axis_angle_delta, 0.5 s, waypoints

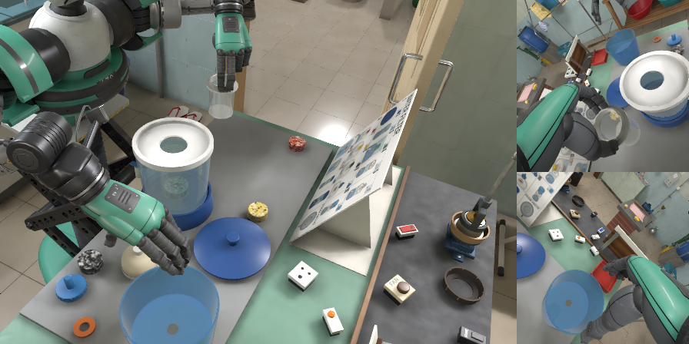R 527 -379 270, 3 1 -100, 97 26 3, 96, tips 15 -12 123, 21 106 124, 4 106 125, -13 107 122, -28 104 102. L 419 60 313, 0 -1 -100, -58 81 0, 51, tips 15 -13 125, 24 -79 125, 6 -78 125, -10 -43 56, -22 -41 51. Base. Camera 808 -687 800, -26 70 -67, 90 42 9

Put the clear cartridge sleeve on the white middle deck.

right position: 0.0 0.0 0.0; rotation: 0.19 -0.95 -0.25 0.1; thumb: 0.0 0.0 0.0; index: 0.0 0.0 0.0; ring: 0.0 0.0 0.0; little: 0.0 0.0 0.0
left position: -3.3 -12.5 1.6; rotation: 0.03 0.22 0.98 0.4; gripper: 3.6; thumb: 0.1 -1.8 -0.3; index: -0.1 1.0 -0.1; middle: 0.0 0.8 -0.2; ring: 0.0 0.0 0.0; little: 0.0 0.0 0.0
